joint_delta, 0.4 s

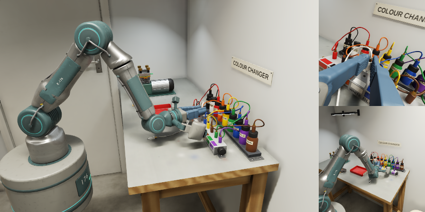R joints 1 36 120 142 69 13, 695 128 87, 83 56 -4, 56 -83 3, 8. Torso joints 36. Base. Camera 577 -801 506, -7 92 -39, 100 6 -4

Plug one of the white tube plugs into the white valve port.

R498519498506514488492 B500500500
